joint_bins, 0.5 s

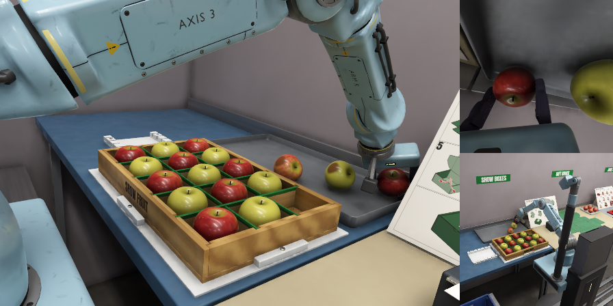R joints 9 61 15 71 -18 22 -39, 800 9 38, 51 11 -85, -57 79 -24, 65. Torso joints 486. Base. Camera 106 -357 299, 58 75 -30, 80 -59 8

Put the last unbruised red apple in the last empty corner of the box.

129 122 129 130 127 133 126 212 128 128 128 128
